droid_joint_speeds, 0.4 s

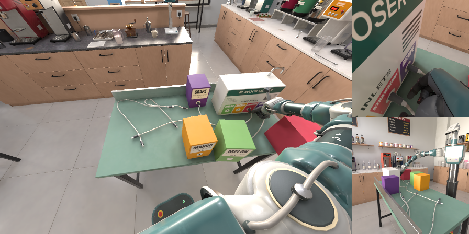R joints 76 88 -122 66 -103 24 -69, 381 -724 61, 49 16 -86, -17 -95 -28, 15, tips 15 26 124, 15 68 125, 6 44 74, -10 41 66, -22 39 59. Torso joints 833. Base. Camera 120 -38 686, 56 -24 -80, -40 -92 0

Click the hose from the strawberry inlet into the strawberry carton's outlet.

[0.12, 0.20, 0.17, 0.37, -0.52, 0.41, 0.53, 0.84, 0.000, 0.000, 0.000, 0.000, 0.000, 0.000, 0.000, 0.000, 0.000, 0.000, 0.000, 0.000, 0.000, 0.000, 0.000, 0.000, 0.000, 0.000, -0.002]
